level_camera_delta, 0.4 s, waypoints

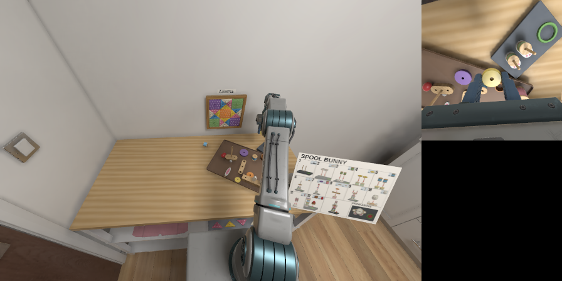R 333 631 727, 0 100 -1, 100 0 -5, 34. Base. Camera 1563, 0 70 72, 100 0 0

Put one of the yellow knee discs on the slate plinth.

R549504507500500499466 B500500500
